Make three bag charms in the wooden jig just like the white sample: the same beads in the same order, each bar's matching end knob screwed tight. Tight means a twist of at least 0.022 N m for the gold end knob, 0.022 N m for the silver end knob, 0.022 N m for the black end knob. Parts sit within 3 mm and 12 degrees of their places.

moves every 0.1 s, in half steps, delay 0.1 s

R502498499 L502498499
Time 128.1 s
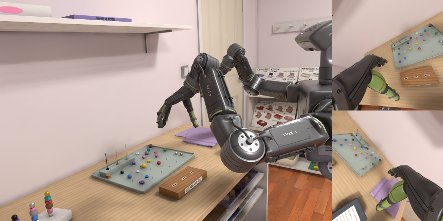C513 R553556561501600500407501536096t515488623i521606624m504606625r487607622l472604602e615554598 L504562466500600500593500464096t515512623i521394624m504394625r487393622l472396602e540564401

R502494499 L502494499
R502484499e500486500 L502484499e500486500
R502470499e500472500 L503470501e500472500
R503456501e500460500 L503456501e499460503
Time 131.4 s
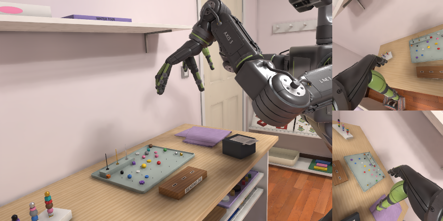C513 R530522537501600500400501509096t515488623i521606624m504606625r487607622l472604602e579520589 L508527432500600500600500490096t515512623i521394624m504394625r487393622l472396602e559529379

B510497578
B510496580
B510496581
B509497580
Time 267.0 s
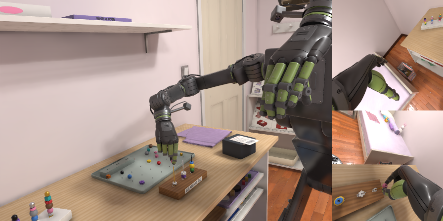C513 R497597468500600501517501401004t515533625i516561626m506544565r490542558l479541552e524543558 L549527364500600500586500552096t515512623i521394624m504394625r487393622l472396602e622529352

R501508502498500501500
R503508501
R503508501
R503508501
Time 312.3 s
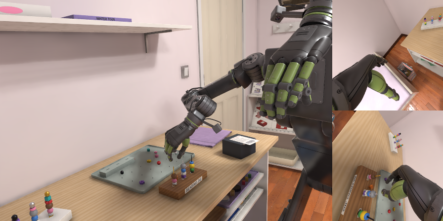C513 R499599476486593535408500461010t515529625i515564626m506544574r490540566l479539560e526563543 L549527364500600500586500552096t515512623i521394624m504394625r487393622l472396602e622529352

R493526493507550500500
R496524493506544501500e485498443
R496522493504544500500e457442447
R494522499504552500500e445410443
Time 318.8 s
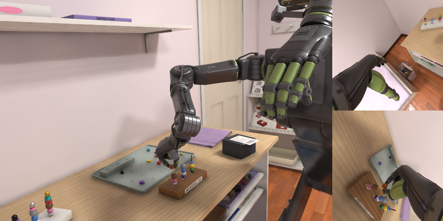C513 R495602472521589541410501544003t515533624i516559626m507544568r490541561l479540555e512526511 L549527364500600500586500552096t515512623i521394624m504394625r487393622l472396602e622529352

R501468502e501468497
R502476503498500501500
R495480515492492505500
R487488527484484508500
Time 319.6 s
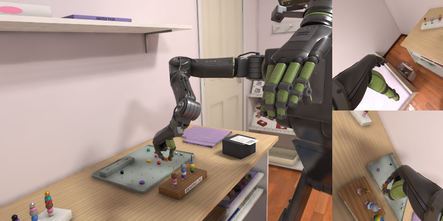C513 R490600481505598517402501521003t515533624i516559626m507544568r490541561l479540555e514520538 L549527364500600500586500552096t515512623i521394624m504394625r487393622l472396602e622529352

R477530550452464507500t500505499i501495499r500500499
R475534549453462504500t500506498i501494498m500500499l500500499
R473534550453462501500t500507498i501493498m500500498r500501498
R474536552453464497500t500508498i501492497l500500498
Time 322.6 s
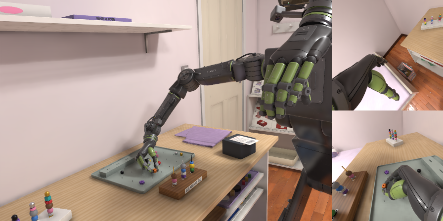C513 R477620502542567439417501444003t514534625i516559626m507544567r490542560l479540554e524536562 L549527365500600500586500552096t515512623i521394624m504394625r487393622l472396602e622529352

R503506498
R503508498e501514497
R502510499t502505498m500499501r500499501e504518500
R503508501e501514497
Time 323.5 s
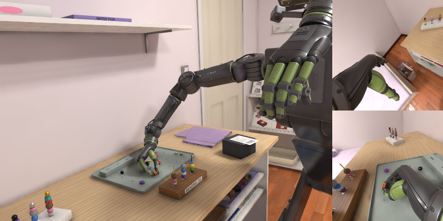C513 R477624501542567439417501444002t516534624i516559626m507543568r490541561l479540554e525539561 L549527365500600500586500552096t515512623i521394624m504394625r487393622l472396602e622529352

Rt500500501i500499500
Rt500498500i500502500
Rt500496500i500505500
Rt500491499i500511499m500500502r500500501l500500501
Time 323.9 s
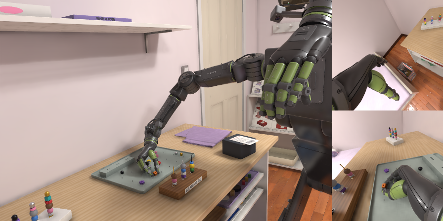C513 R477624501542567439417501444006t516532624i516561626m507543568r490541561l479540554e525539561 L549527365500600500586500552096t515512623i521394624m504394625r487393622l472396602e622529352

Rt499491500i499509500m500499503r500500502l500499502
Rt499494500i499505500m500499503r500499503l501498503
Rt499500500m500500502r500499503l501499503
Rm499500502r500500502
Rm499500502r500500502
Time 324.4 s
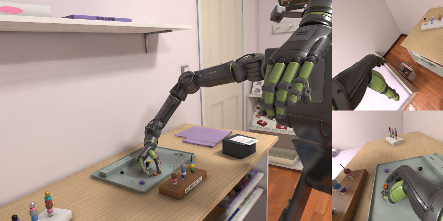C513 R477624501542567439417501444016t515525624i515569626m506542572r490540565l479539558e525539561 L549527365500600500586500552096t515512623i521394624m504394625r487393622l472396602e622529352

Rm500500502l500500501
Ri500499499m500501502l500500501
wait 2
R502496499
Ri500500501
R502494499
R503492501
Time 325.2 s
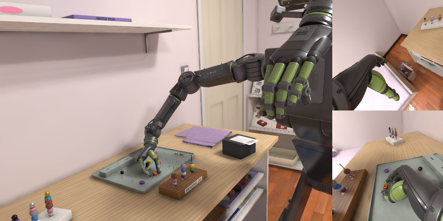C513 R477623501542567439417501444016t515525624i515569626m506543574r490540566l479539559e525539561 L549527365500600500586500552096t515512623i521394624m504394625r487393622l472396602e622529352

R503490501
R502488499
R502484499
R502484499
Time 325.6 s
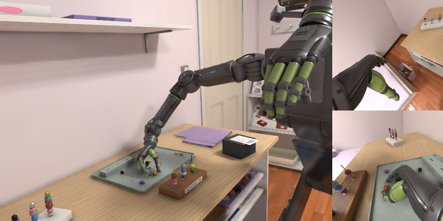C513 R477621501542567439417501444016t515525624i515568626m506543574r490540566l479539559e525537562 L549527365500600500586500552096t515512623i521394624m504394625r487393622l472396602e622529352

R503486501
R504486500
R502484499
R502484499501494502500e501498502
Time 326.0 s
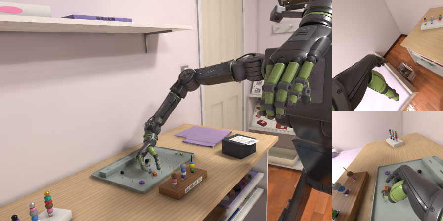C513 R477619501542567439417501444016t515525624i515568626m506543574r490540566l479539559e526535564 L549527365500600500586500552096t515512623i521394624m504394625r487393622l472396602e622529352

R502484499505484504500e497500495
R501484497511472510500e489492483
R500482493517460515500e480492472
R502482492518454517500
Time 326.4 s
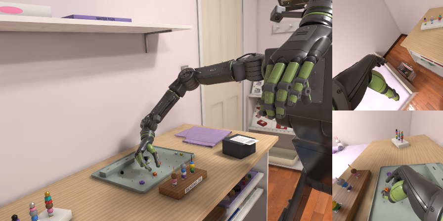C513 R477616501548574453430501429016t515525624i515568626m506543574r490540566l479539559e524534561 L549527365500600500586500552096t515512623i521394624m504394625r487393622l472396602e622529352

R502482492517452520500
R503482493514450522500
R505482492512452523500
R505482492511452524500
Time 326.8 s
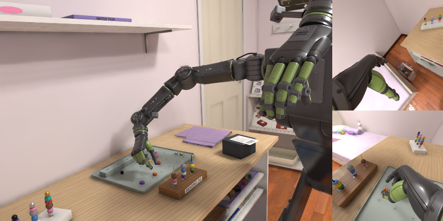C513 R477613501548585479459501409016t515525624i515568626m506543574r490540566l479539559e520532555 L549527365500600500586500552096t515512623i521394624m504394625r487393622l472396602e622529352

R507482493509450525500e490496480
R507488493506450525500e493498481
R510496494504452526500
R509500492500452526500
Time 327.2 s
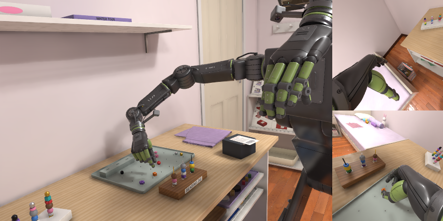C513 R477612500534594499495501400016t515525624i515568626m506543574r490540566l479539559e518530551 L549527365500600500586500552096t515512623i521394624m504394625r487393622l472396602e622530352

R508506495497452525500
R506508498497452525500
R507506500494452525500
R506504498493454523500
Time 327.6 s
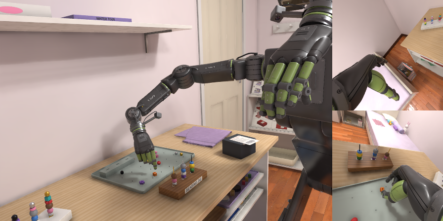C513 R478614500515599505531500405016t515525624i515568626m506543574r490540566l479539559e517530549 L549527364500600500586500552096t515512623i521394624m504394625r487393622l472396602e622530352

R507504500491460520500
R507502500492466517500
R504500502495476510500
R503498501497486507500
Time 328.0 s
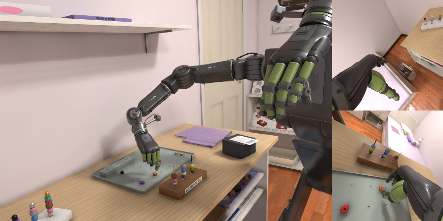C513 R478615500502600501554500416016t515525624i515568626m506543574r490540566l479539559e517530549 L549527365500600500586500552096t515512623i521394624m504394625r487393622l472396602e622530352

R502498499498494504500
hold
hold
hold
R504508500500494500500t501502500i500496499
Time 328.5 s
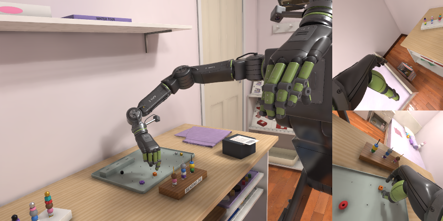C513 R478615500501600500556500417016t515525624i515568626m506543574r490540566l479539559e517530549 L549527365500600500586500552096t515512623i521394624m504394625r487393622l472396602e622530352

R506520501500490500500t501507499i501491498m500500499r500500499l500500499
R503528501500488500500t500502500i500496499m500501500r500500501l500501500
R503528501500490500500t501507498i501492498m500500498r500500499l500501499
R504522500500494500500t500501500i499500500m500500501r500500501l500500501
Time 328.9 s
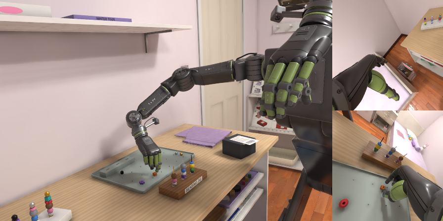C513 R478620500501600500562500421009t515529624i516562624m506544573r490540566l479539559e516534545 L549527365500600500586500552096t515512623i521394624m504394625r487393622l472396602e622530352

R503514501t500506499i500495499m500500499r500500498l500500499
R503506501t499496502i499506502m500500502r500500501l500499501
Rt499496501m500500501
hold
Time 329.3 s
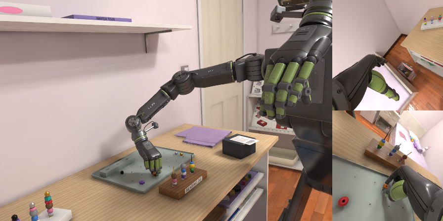C513 R478623500501600500563500422007t515531624i516562625m506544574r490540565l478539559e516536544 L549527365500600500586500552096t515512623i521394624m504394625r487393622l472396602e622530352

hold
hold
R500496500i499501500
R499496498
hold
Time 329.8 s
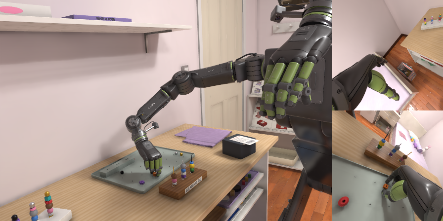C513 R478623500501600500563500422011t515528624i515565626m506544574r490540566l478539560e516536544 L549527364500600500586500552096t515512623i521394624m504394625r487393622l472396602e622530352

hold
hold
Rt500505500i501494500
hold
Ri501494500
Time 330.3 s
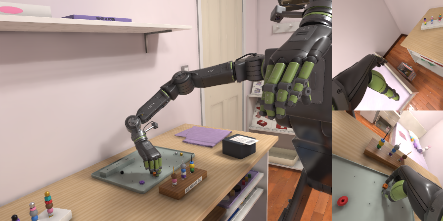C513 R478623500501600500563500422006t515531624i516561626m506544574r490540566l478539560e516536543 L549527365500600500586500552096t515512623i521394624m504394625r487393622l472396602e622530352

Rt500504500i500494500
Rt500504500i500494500
Rt501503499i501495498r500500499
Rt501507498i502492497m500500497r500500497l501501498
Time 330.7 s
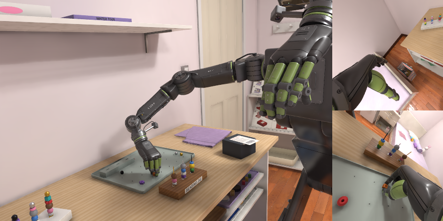C513 R478623500501600500563500422003t515533625i516558627m506544574r490540566l478539560e516536544 L549527364500600500586500552096t515512623i521394624m504394625r487393622l472396602e622530352

Ri501493497l501501497
Rt501510498i501492498m500500497r500500497
Rm500500497r500500497l501500497
Rm500500497r500500497
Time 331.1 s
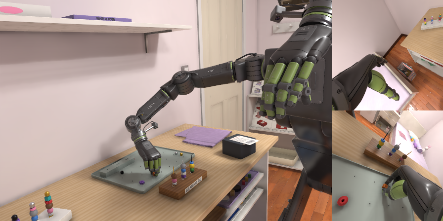C513 R478623500501600500563500422002t515533625i516558626m506544571r490540562l479539556e516536543 L549527365500600500586500552096t515512623i521394624m504394625r487393622l472396602e622530352

hold
Rt500508498i501491497m500500497r500500497l500500498
R503494501
R503488501
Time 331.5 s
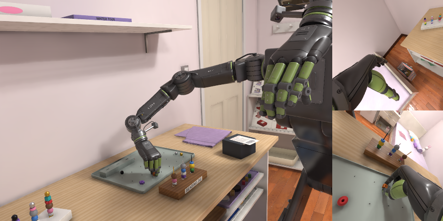C513 R478623500501600500563500422003t515533625i516558626m506544567r490540559l479539554e516536544 L549527364500600500586500552096t515512623i521394624m504394625r487393622l472396602e622530352

R504478500500498500500m500500497r500501499l500501499
R512470497500494500500
R526460496500492500500
R541450490500490500500t501509497m500501499r499501499l500501499
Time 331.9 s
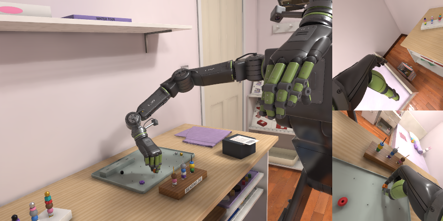C513 R480617499501600500566500425003t514533625i516558626m507544565r490541558l479540553e517532547 L549527364500600500586500552096t515512623i521394624m504394625r487393622l472396602e622530352

R558442487500488500500e513454539
R575436483500486500500
R585434481500486500500
R589436479502486499500
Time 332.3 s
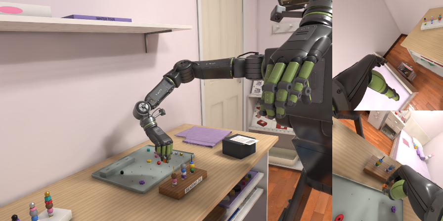C513 R495604496500600500573500431003t515533624i516558626m507545564r490541557l478541552e521522557 L549527365500600500586500552096t515512623i521394624m504394625r487393622l472396602e622529352

R585442481501488497500
R576452482499488498500
R564464485499488498500
R550478489501488497500
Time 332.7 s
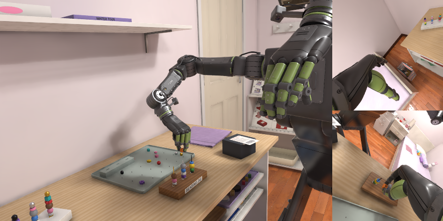C513 R511594492500600500579500438003t515533624i516558626m507545564r490541557l478541552e525518564 L549527364500600500586500552096t515512623i521394624m504394625r487393622l472396602e622529352

R535490492502490499500
R523500495500494500500
R512504497499496498500
R504504500
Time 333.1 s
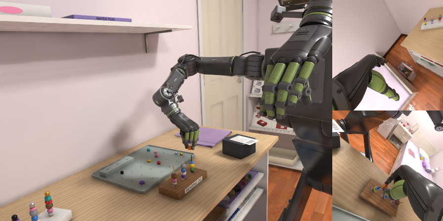C513 R516594491501600501582500443003t515533624i516558626m507545564r490541557l478541552e525518564 L549527364500600500586500552096t515512623i521394624m504394625r487393622l472396602e622529352

hold
R503500501
hold
R503498501
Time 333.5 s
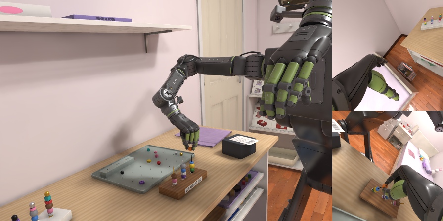C513 R516594491502600501582499443003t515533624i516558626m507545564r490541557l478541552e524519563 L549527364500600500586500552096t515512623i521394624m504394625r487393622l472396602e622529352

hold
R503500501
R503504501
R504508500501500502500
R504508500
R506508501
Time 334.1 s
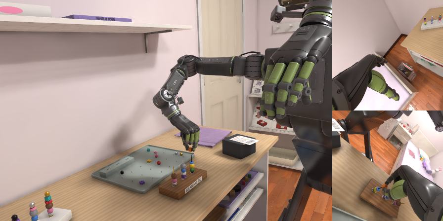C513 R516596491501600501582500443003t515533624i516558626m507545564r490541557l478541552e524519563 L549527364500600500586500552096t515512623i521394624m504394625r487393622l472396602e622529352

R504508500
R504508500
R502508499
R501510502
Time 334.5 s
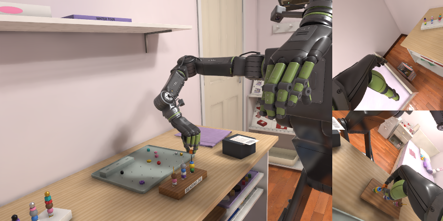C513 R517598491501600501582500443003t515533624i516558626m507545564r490541557l478541552e524520563 L549527364500600500586500552096t515512623i521394624m504394625r487393622l472396602e622529352

R501510502
R503508501
R502508499
R502508499
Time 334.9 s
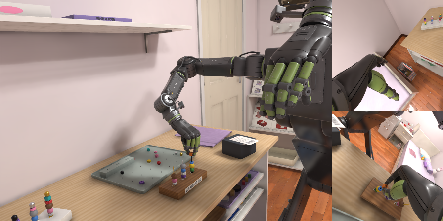C513 R517600491501600501582500443003t515533624i516558626m507545564r490541557l478541552e523521562 L549527364500600500586500552096t515512623i521394624m504394625r487393622l472396602e622529352

R503508501
R501508502
R501508502e497500495
R503508501e497498495
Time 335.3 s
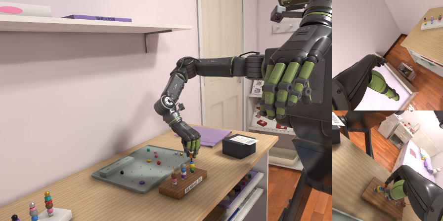C513 R516603491501600501582500443003t515533624i516558626m507545564r490541557l478541552e523521561 L549527364500600500586500552096t515512623i521394624m504394625r487393622l472396602e622529352

R502508499e497500495
R502510499e497504495
R503508501e498504497
R503506501e499502498
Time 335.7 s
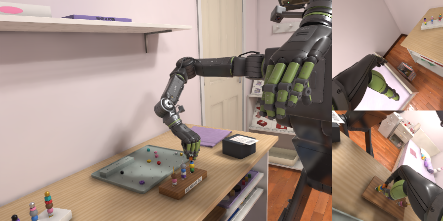C513 R516605491501600501582500443003t515533624i516558626m507545564r490541557l478541552e523522561 L549527364500600500586500552096t515512623i521394624m504394625r487393622l472396602e622529352

Re499500498
hold
hold
R502496499t501504499i501496499
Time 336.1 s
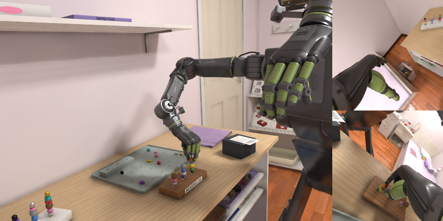C513 R516606491501600501582500443003t515533624i516558626m507545564r490541557l478541552e522522560 L549527364500600500586500552096t515512623i521394624m504394625r487393622l472396602e622529352

R502494499t501500500i500499500
R503492501t500498500i500502500
R503488501t500496500i500504500
R503476501t500495500i499508499m500500502r500500502l500500502
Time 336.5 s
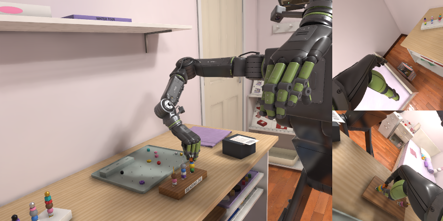C513 R516605491501600501582500443006t515531625i516559626m507545564r490541557l478541552e523521561 L549527364500600500586500552096t515512623i521394624m504394625r487393622l472396602e622529352

R503468501i499506499m500499505r500498503l501498503
R503472501t500499500m500500504r500499506l501498503
R501482502t500501500i499500500m500499506l500499502
R502490499t500502500i500499500m500499505r500500504l500500502
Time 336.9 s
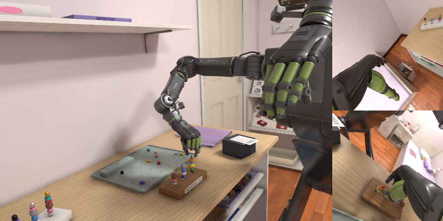C513 R516600491501600501582500443012t515528625i515566625m507544568r490540562l479539555e524520562 L549527364500600500586500552096t515512623i521394624m504394625r487393622l472396602e622529352

Rl500500502
Rr500500502
Rm499500502l500500502
Rr500500501
hold
